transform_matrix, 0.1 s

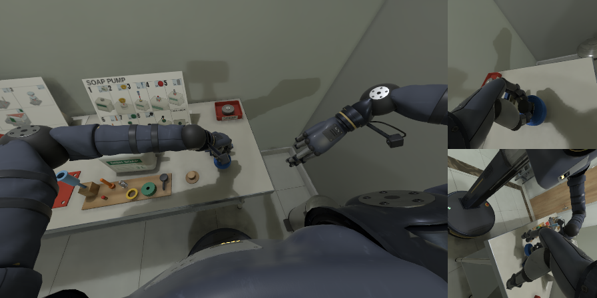R 312 -340 1004, 32 14 -94, -41 91 0, 96, tips 15 -8 124, 24 102 125, 6 102 126, -10 40 66, -22 39 60. L 439 -103 901, 0 1 -100, -54 84 1, 24, tips 16 -27 124, 24 -66 126, 6 -65 125, -10 -40 58, -21 -40 53. Base. Head -16 55. Camera 120 -20 1415, 55 -16 -82, -27 -96 0
right matrix: -0.857 -0.407 0.317 0.312 -0.384 0.913 0.137 -0.340 -0.345 -0.004 -0.939 1.004; gripper: 0.096; thumb: 0.015 -0.008 0.124; index: 0.024 0.102 0.125; middle: 0.006 0.102 0.126; ring: -0.010 0.040 0.066; little: -0.022 0.039 0.060
left matrix: -0.844 -0.536 0.001 0.439 -0.536 0.844 0.009 -0.103 -0.006 0.007 -1.000 0.901; gripper: 0.024; thumb: 0.016 -0.027 0.124; index: 0.024 -0.066 0.126; middle: 0.006 -0.065 0.125; ring: -0.010 -0.040 0.058; little: -0.021 -0.040 0.053
base: 0.000 0.000 0.000
head: -0.276 0.961

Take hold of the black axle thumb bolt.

right matrix: -0.856 -0.407 0.317 0.311 -0.384 0.913 0.136 -0.340 -0.345 -0.005 -0.939 1.004; gripper: 0.095; thumb: 0.015 -0.009 0.124; index: 0.024 0.101 0.125; little: -0.021 0.039 0.060
left matrix: -0.962 -0.274 -0.004 0.438 -0.274 0.962 0.012 -0.103 0.001 0.013 -1.000 0.901; gripper: 0.009; thumb: 0.016 -0.043 0.119; index: 0.023 -0.057 0.123; middle: 0.006 -0.057 0.122; ring: -0.010 -0.041 0.057; little: -0.021 -0.041 0.052
